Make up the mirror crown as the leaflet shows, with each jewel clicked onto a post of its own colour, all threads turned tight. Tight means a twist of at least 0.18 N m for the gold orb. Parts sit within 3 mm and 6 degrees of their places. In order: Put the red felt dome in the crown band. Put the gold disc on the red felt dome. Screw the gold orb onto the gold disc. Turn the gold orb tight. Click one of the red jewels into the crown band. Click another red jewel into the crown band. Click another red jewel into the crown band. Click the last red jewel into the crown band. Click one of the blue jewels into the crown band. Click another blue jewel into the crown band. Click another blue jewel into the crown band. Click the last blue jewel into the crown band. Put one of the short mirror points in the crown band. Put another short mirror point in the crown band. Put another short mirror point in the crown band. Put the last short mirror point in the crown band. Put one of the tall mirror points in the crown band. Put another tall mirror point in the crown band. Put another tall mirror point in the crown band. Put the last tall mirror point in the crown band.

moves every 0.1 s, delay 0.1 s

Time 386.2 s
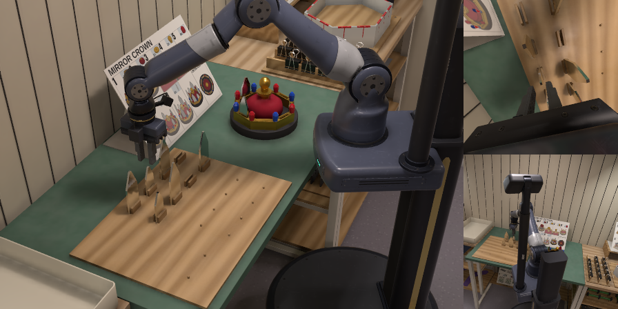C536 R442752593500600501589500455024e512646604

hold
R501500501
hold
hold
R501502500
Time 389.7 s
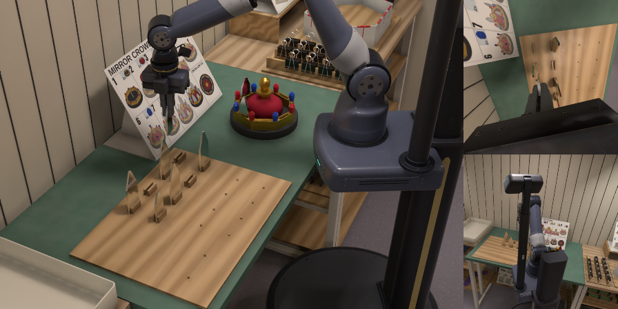C536 R458724611499600500597501474004e533625614

R538486540500487500500
R538490540500487499500
R538493541501487499500
R538495542501487500500
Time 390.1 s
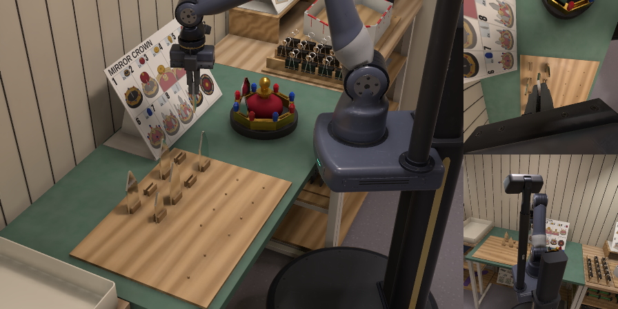C536 R475718628499600500600501494004e548617620

R538496542500487500500
R537497541500487499500
R537498541500488499500
R538498541501487500500
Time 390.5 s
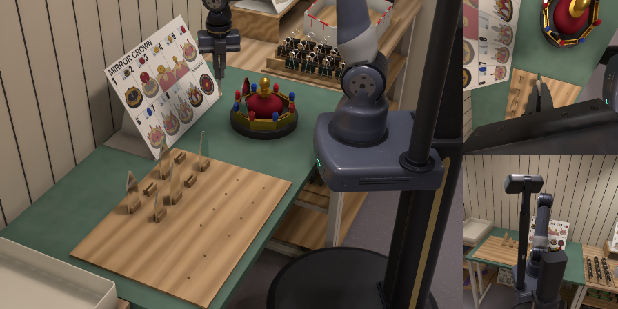C536 R491716646499600500599501514004e560613624

R537498541501487500500
R538499542500487499500
R537502542500487499500
R537507541501487500500
